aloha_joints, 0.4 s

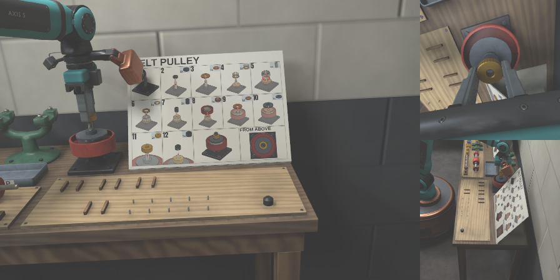R joints -21 8 92 0 80 71, 695 241 136, 0 0 -100, 77 63 0, 36. Camera 195 -633 418, 69 63 -36, 66 -75 -5
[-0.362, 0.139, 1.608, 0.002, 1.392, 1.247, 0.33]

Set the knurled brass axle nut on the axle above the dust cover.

[-0.363, 0.142, 1.631, 0.002, 1.366, 1.248, 0.00]
